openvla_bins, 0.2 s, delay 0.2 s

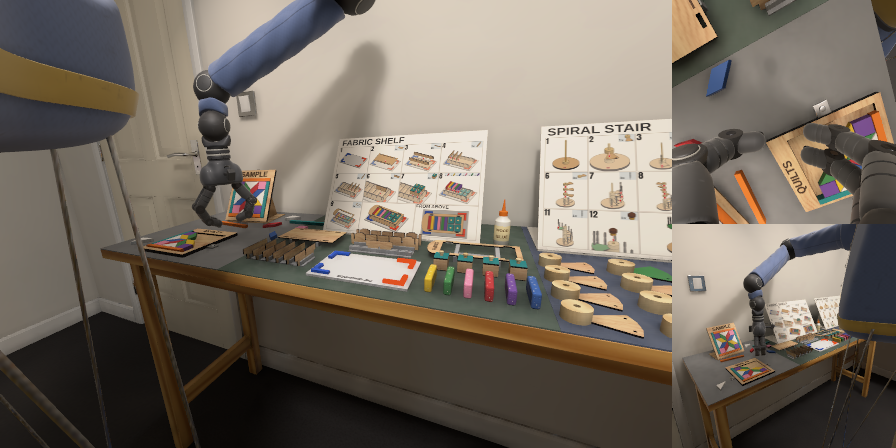R -305 -3 857, 5 96 27, -82 19 -54, 42, tips 0 -33 159, 15 31 160, -15 31 160. Camera 254, -5 -96 -26

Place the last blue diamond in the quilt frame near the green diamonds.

160 137 128 126 110 123 71 128 128 128 128 128 128 128 128 128
